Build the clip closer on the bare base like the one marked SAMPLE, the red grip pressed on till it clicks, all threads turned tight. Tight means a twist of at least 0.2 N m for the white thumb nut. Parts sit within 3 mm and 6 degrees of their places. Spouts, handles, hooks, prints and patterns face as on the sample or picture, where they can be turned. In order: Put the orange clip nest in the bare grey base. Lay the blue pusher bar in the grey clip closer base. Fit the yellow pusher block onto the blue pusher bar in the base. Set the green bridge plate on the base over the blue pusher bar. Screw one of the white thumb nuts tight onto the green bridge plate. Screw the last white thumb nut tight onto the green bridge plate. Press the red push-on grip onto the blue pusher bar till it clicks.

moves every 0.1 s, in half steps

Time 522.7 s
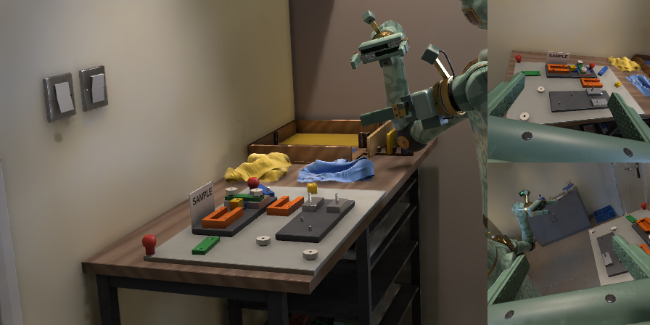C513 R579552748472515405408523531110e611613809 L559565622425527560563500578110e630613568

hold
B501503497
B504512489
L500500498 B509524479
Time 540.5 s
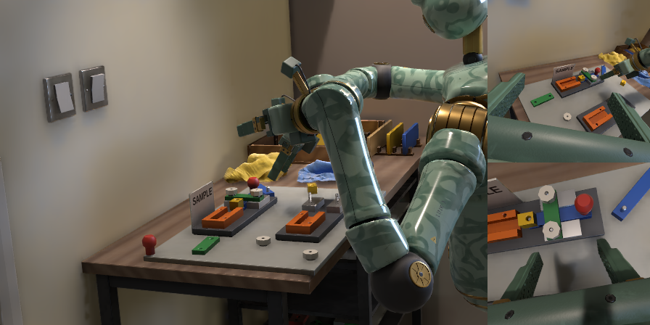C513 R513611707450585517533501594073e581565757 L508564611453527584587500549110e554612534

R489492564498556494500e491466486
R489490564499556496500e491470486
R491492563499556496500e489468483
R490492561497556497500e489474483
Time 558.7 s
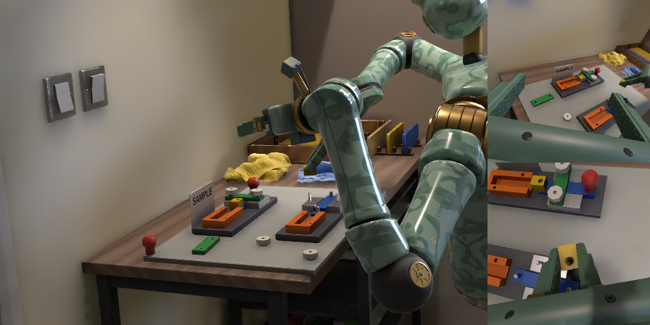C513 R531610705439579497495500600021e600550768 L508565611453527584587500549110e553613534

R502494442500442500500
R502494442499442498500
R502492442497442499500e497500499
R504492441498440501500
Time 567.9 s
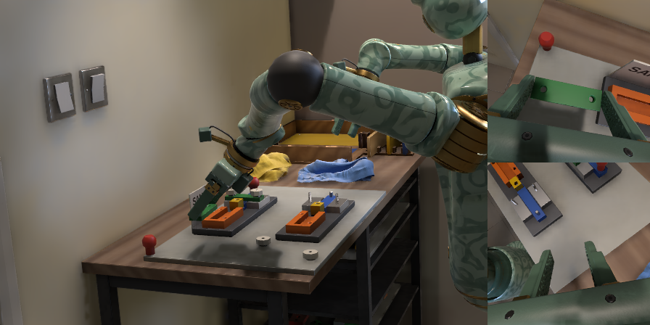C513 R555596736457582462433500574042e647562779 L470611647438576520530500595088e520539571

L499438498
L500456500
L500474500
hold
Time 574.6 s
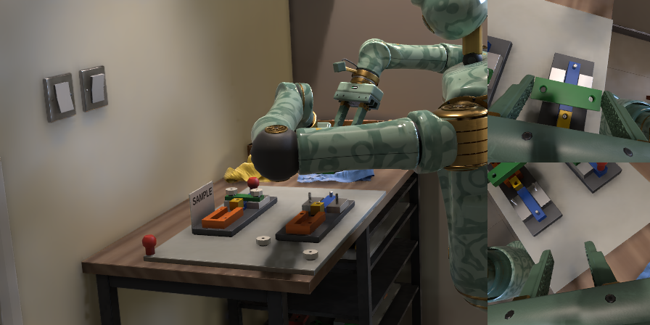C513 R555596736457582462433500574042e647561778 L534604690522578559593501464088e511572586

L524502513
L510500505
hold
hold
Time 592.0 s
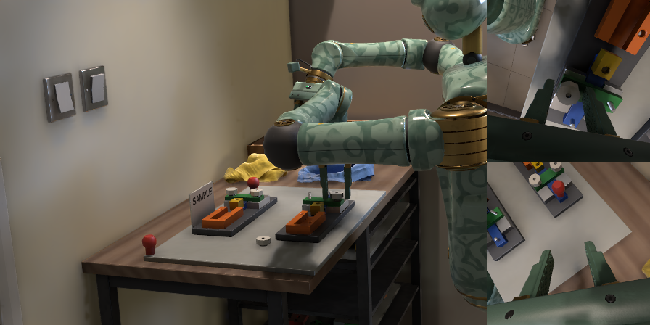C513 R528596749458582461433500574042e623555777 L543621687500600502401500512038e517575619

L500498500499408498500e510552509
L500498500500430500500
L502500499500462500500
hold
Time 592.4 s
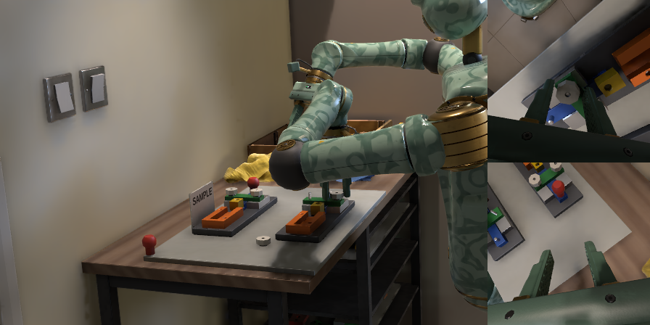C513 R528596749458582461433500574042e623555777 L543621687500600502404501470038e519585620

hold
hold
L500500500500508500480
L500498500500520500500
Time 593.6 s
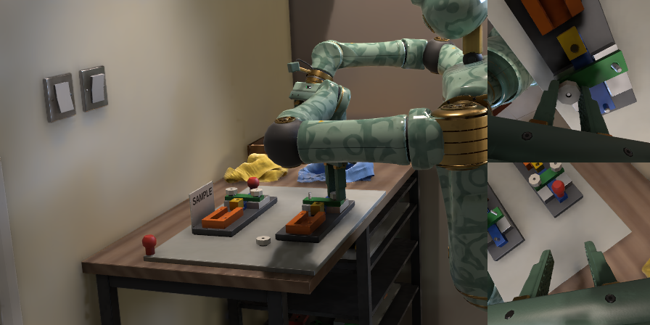C513 R528596749458582461433500574042e623555777 L543621687502600500466500594026e517574619

L500498500503614503500
L499498498503614503500
L501498497505614502500e498478494
L501498497505614502500
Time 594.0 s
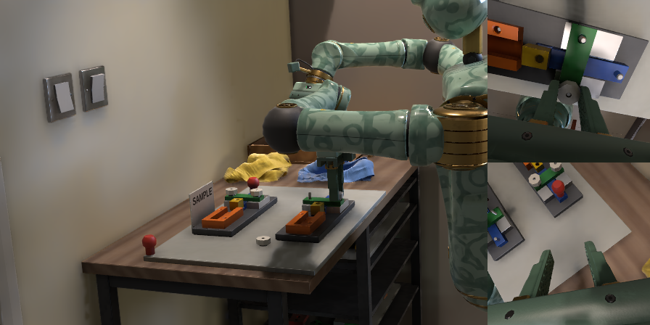C513 R528596749458582461433500574042e623555777 L543621687501600500547500588026e517568619

L501498497505614502500
L501498497503614501500
L501498497503614501500
L501498497503614501500
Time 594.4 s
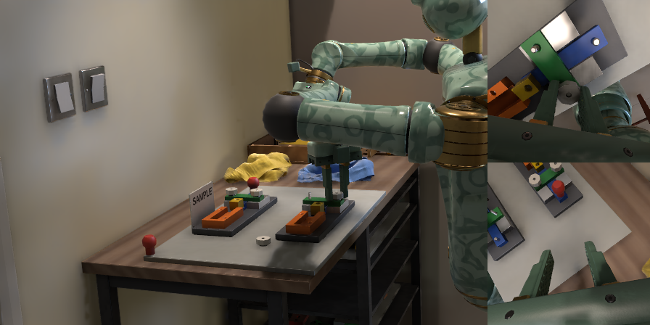C513 R528596749458582461433500574042e623555777 L543621687500600501597499525026e517562619

L501498497503614501500
L501498497503614501500
L501498497503614501500e501486497
L499498498503614501500
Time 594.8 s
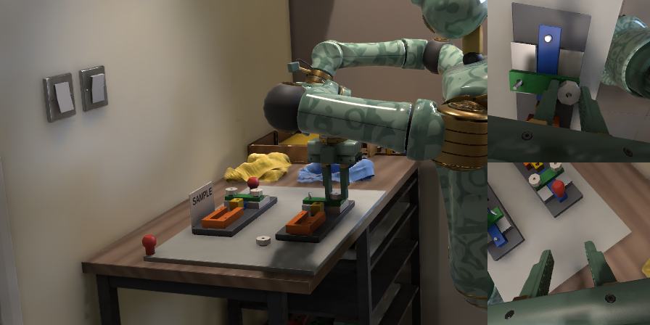C513 R528596749458582461433500574042e623555777 L543621687501600501584500446026e518558619

L499498498503614501500
L499498498503614501500
L499498498503614501500
L499498498503614501500
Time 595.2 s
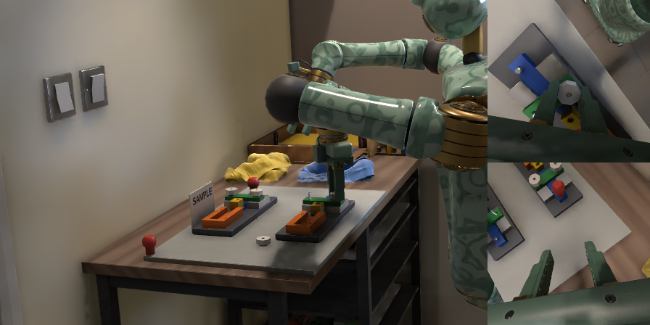C513 R528596749458582461433500574042e623555777 L543621687501600500526500404026e519554620

L499498498503614501500
L499498498504612501500
L499498498504612501500
L499498498504614501500
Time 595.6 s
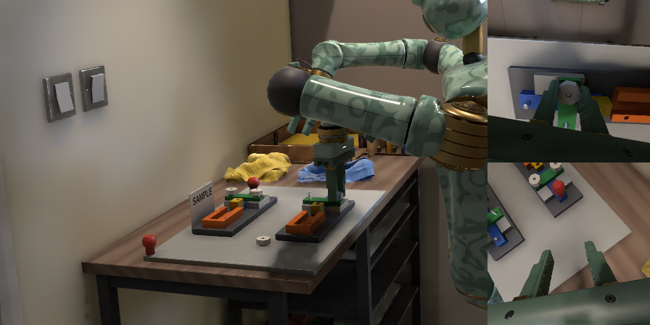C513 R528596749458582461433500574042e623555777 L543621687500600500439500421026e520550620

L499498498504614501500
L499498498504606501500
L499498498504568501500
L499496498502526499500
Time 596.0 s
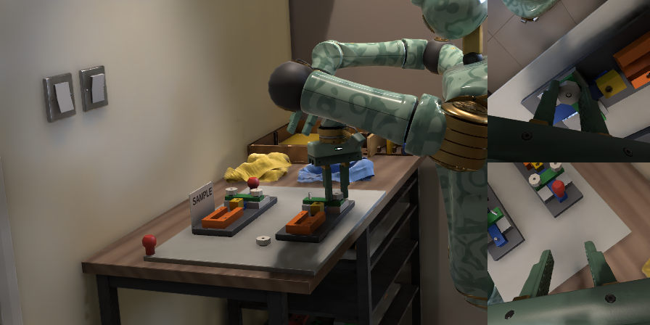C513 R528596749458582461433500574042e623555777 L543621687500600501404500471026e521548620

hold
hold
L501498497500500500500
hold
hold
hold
L502498499500500500500
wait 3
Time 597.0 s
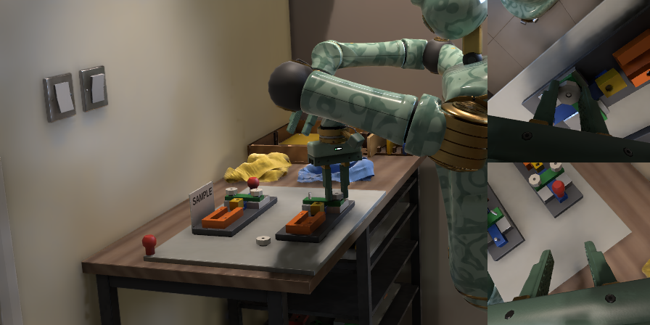C513 R528596749458582461433500574042e623555777 L543621687500600501404500472026e521548620

L501498497500498500512
L499498498500492500500
L500498500500480500500
L500498500500444500500
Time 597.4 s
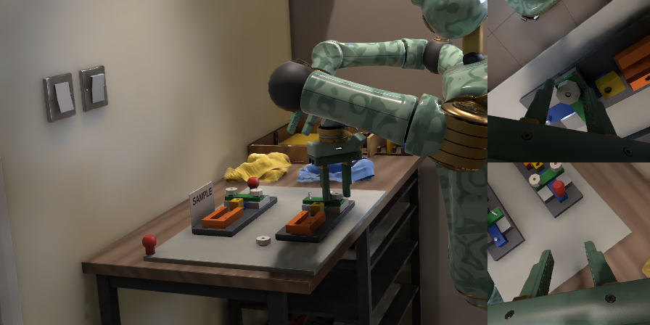C513 R528596749458582461433500574042e623555777 L543621687500600501408500461038e521548620

L502498499500408500500
L501498497499390498500
L501500497499386498500
L500500500500386500500
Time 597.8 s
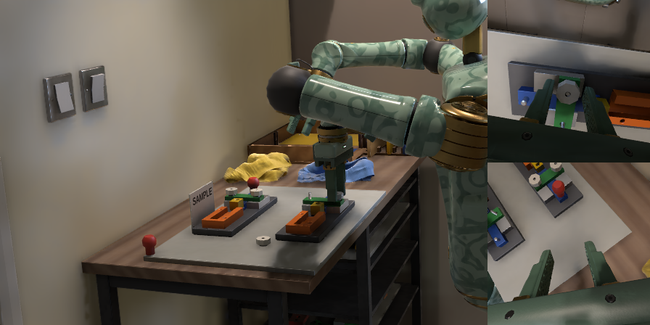C513 R528596749458582461433500574042e623555777 L543621687500600501463501407038e520550619

L500500500500386500500
L502498499499386498500
L502498499499386498500
L502500499499388498500
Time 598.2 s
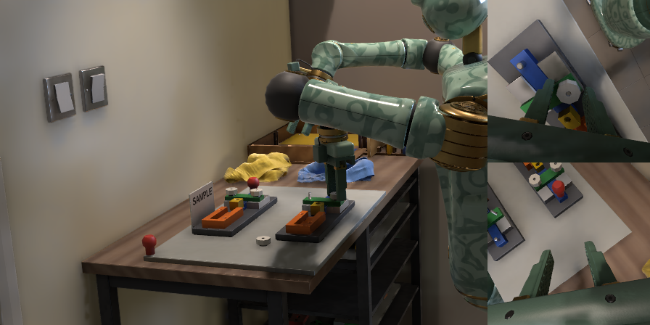C513 R528596749458582461433500574042e623555777 L543621687501600501534501406038e519553619

L502500499497388499500e496520501
L500498500498386501500
L502498499500386500500
L502500499500386500500
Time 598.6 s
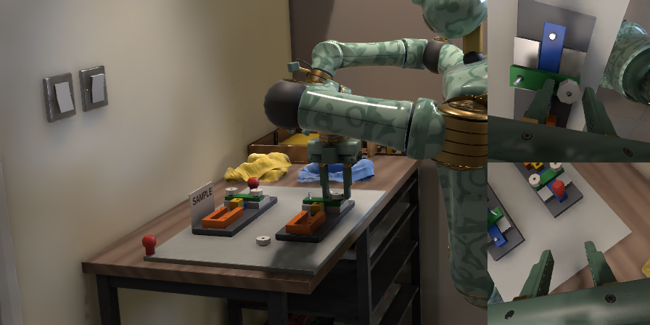C513 R528596749458582461433500574042e623555777 L543621687500600501596500472038e518556619

L502500499499386498500
L500500500499388498500
L500498500499388498500e496526499
L499498498498386501500
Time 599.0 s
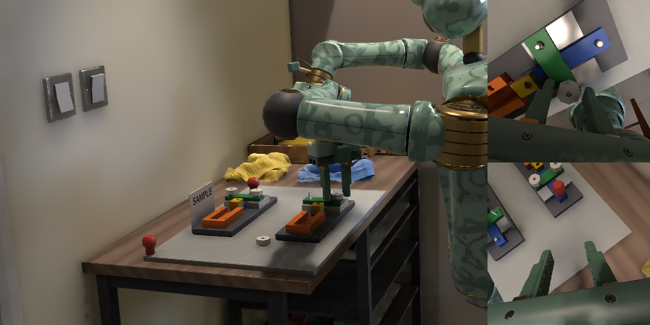C513 R528596749458582461433500574042e623555777 L543621687501600501586499551038e517561619

L501500497498386501500
L502500499499386498500
L502500499499386498500
L500498500499386498500
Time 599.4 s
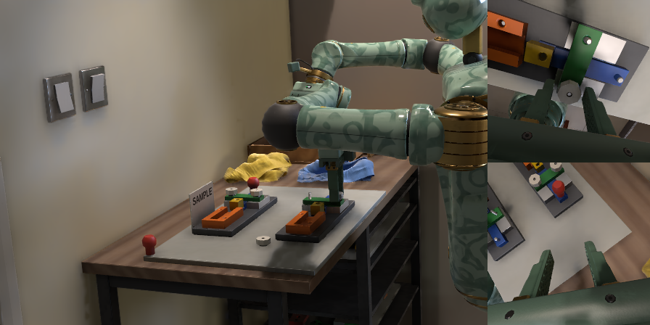C513 R528596749458582461433500574042e623555777 L543621687501600501520499598038e517566619

L502498499499388498500
L502500499498388501500e501534502
L500500500497386499500
L500500500499386498500
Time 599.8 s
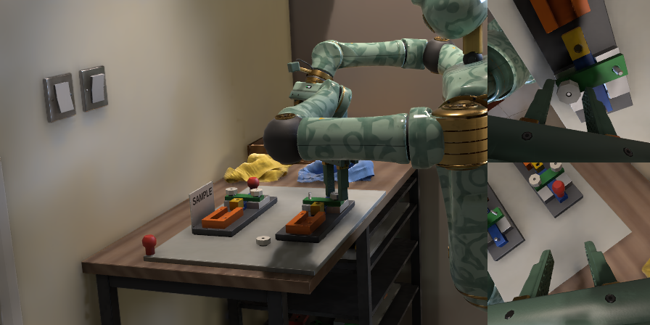C513 R528596749458582461433500574042e623555777 L543621687501600501441499581038e517572619

L500500500499386498500
L502498499499388498500
L502498499499388498500
L502500499500394500500
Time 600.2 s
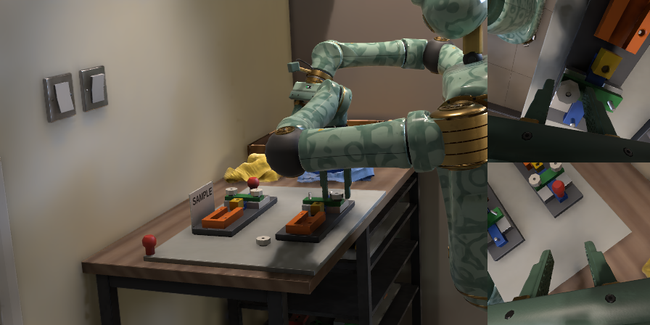C513 R528596749458582461433500574042e623555777 L543621687501600501402500522038e518579619

L500500500498402501500e509540507
L500498500499430498500e512544509
L502500499499466498500
hold
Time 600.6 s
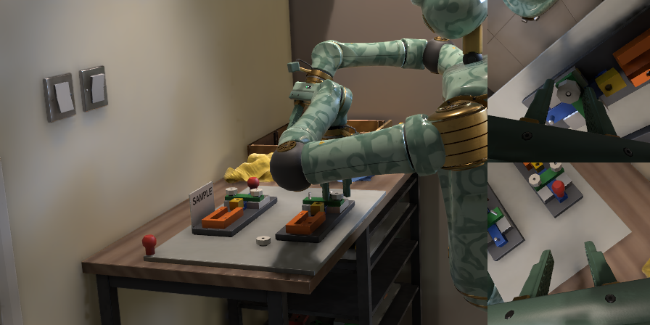C513 R528596749458582461433500574042e623555777 L543621687501600501405501470038e519586621

hold
L500498500501504502480
L500498500501508502500
L499498498500520500500
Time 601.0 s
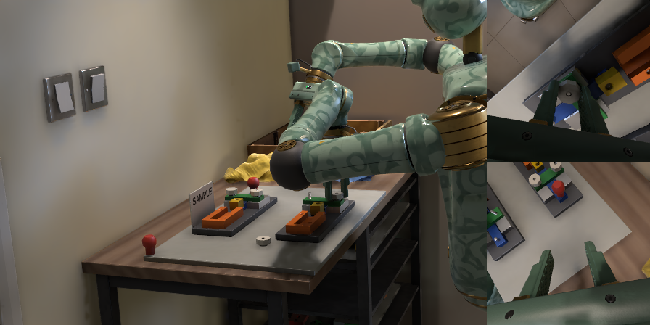C513 R528596749458582461433500574042e623555777 L544621687500600501403501474026e519586621

L499498498501556502500
L499498498501592502500
L499498498501610502500
L499498498501614502500
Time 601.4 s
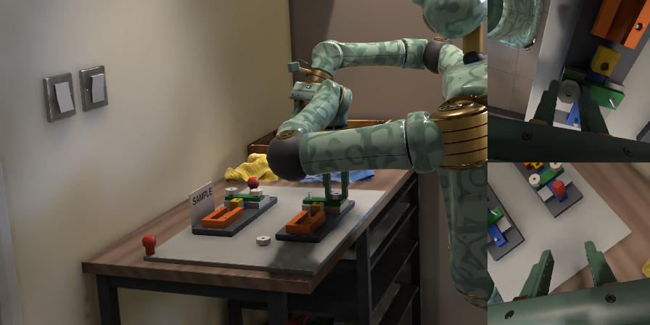C513 R528596749458582461433500574042e623555777 L544621687501600501408501538026e518581620

L499498498501614504500e494472496
L499498498501616504500
L499498498503616503500
L499498498503614503500
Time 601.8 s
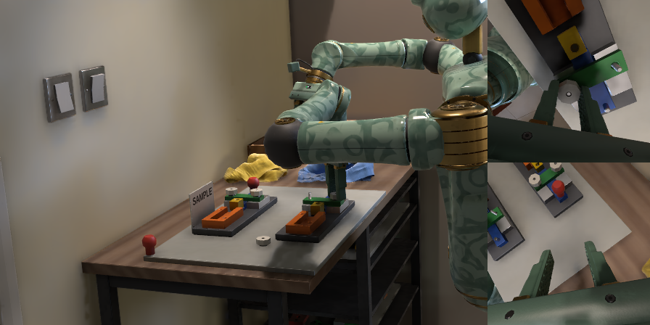C513 R528596749458582461433500574042e623555777 L544621687501600500456500590026e517575619

L499498498503614503500
L499498498503616503500
L500498500503616503500
L500498500505614502500
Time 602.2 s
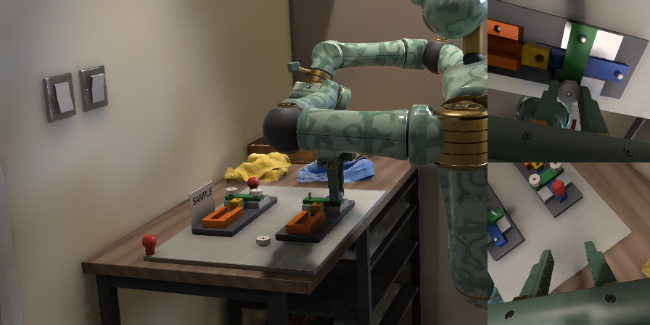C513 R528596749458582461433500574042e623555777 L543621687501600500547500588026e517567619

L500498500505614502500
L499498498504614501500e501480496
L499498498503614501500
L502498499504614501500
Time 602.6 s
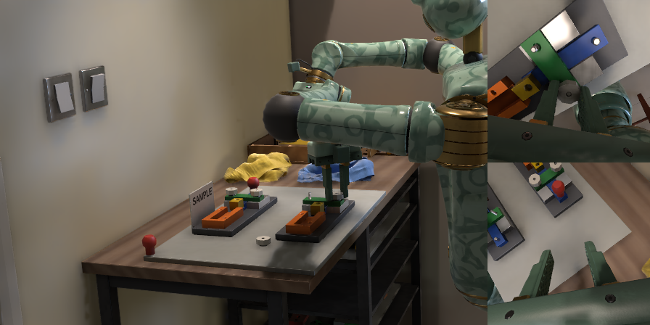C513 R528596749458582461433500574042e623555777 L543621687500600500597500525026e518562619

L502498499504614501500
L502498499503614501500
L502498499503614501500
L502498499503614501500
